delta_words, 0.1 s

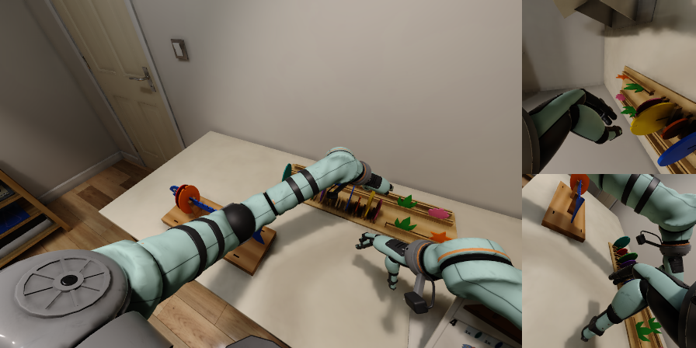R 237 482 205, 0 100 0, -35 0 94, 81, tips 13 -11 103, 18 88 105, 3 89 106. L 319 463 421, 38 73 56, -85 4 52, 12, tips 13 -27 104, 18 -51 105, 4 -52 106. Base. Head 30 37. Camera 1394, -4 67 74, 100 6 0

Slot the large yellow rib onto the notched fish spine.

R left 1 near 1t500500499i500501500m500499500 L down 10 near 3 cw 1 open 1i500499500m500500500 B500500500
